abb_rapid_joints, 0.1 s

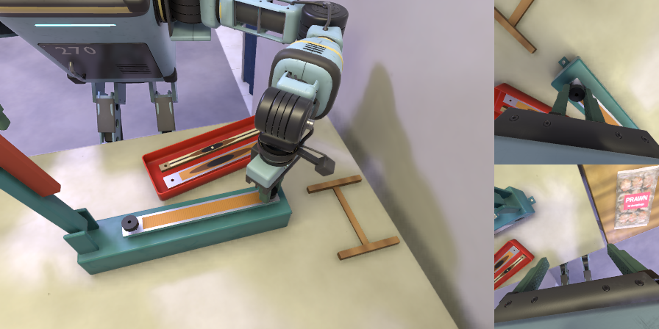R joints 149 31 -92 102 -65 97 -108, 464 -115 243, 0 0 -100, 0 -100 0, 110. L joints 127 62 -90 92 92 -94 77, 538 407 103, 1 0 -100, 73 -69 0, 27. Torso joints 336. Base. Camera 874 311 636, -60 8 -79, 8 100 4
T_ROB_R: MoveAbsJ [148.7,30.7,-92.0,101.9,-65.0,96.5,-107.7], vmax, fine, tool0;
T_ROB_R: g_MoveTo 110.0;
T_ROB_L: MoveAbsJ [127.2,62.3,-89.9,92.1,92.4,-94.4,76.6], vmax, fine, tool0;
T_ROB_L: g_MoveTo 26.9;
Set_torso [336.2];
Set_base [0.0,0.0,0.0];

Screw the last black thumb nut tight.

T_ROB_R: MoveAbsJ [148.6,30.7,-92.1,102.0,-65.1,96.5,-107.7], vmax, fine, tool0;
T_ROB_L: MoveAbsJ [127.4,62.1,-90.4,91.9,92.4,-94.5,49.2], vmax, fine, tool0;
T_ROB_L: g_MoveTo 0.0;
Set_base [-0.1,0.1,0.0];
